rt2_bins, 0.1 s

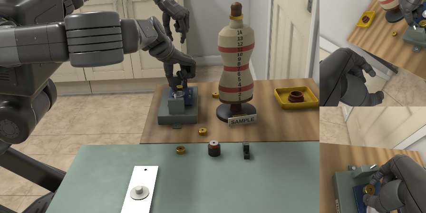R 464 35 59, 0 0 -100, 65 76 0, 8, tips 15 31 125, 15 65 126, 6 43 74, -10 40 66, -21 39 59. L 449 245 138, 0 0 -100, -86 51 0, 18, tips 15 -24 125, 16 -70 126, 6 -44 74, -10 -41 66, -22 -39 60. Base. Camera 559 -919 518, -15 86 -48, 99 11 -10

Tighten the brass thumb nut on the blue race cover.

0 128 128 128 129 127 91 255 128 132 126 129 124 126 128 128 128 128 127 127 129 127 127 128 128 128 128 128 128 207 128 128 128 128 128 128 128 128 128 128 128 128 128 128 128 128 128 128
